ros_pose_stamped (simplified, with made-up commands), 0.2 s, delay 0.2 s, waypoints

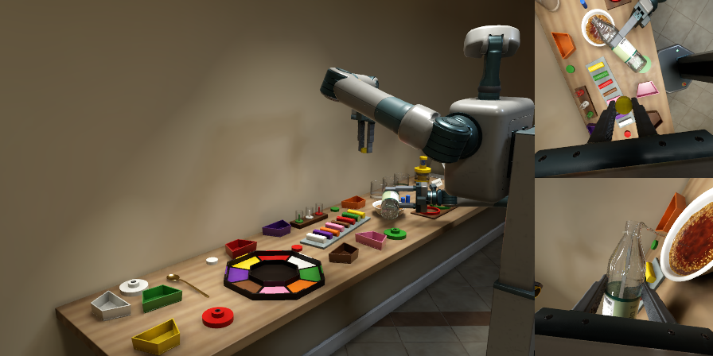R 554 -312 124, 88 48 -5, 4 -18 -98, 67. L 571 -136 366, 0 0 -100, -99 17 0, 33. Base. Camera -497 1540 764, 67 -69 -26, -72 -70 -1
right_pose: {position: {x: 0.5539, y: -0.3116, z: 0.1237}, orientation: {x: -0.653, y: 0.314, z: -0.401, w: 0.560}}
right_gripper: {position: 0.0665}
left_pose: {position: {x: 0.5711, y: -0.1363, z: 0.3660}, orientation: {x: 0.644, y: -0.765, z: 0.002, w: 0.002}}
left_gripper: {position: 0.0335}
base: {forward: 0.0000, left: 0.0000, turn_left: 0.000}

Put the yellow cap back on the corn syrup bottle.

right_pose: {position: {x: 0.5540, y: -0.3122, z: 0.1633}, orientation: {x: -0.686, y: 0.212, z: -0.490, w: 0.495}}
right_gripper: {position: 0.0619}
left_pose: {position: {x: 0.5708, y: -0.1361, z: 0.3662}, orientation: {x: 0.639, y: -0.769, z: 0.001, w: 0.001}}
left_gripper: {position: 0.0005}
base: {forward: 0.0000, left: -0.0006, turn_left: 0.000}
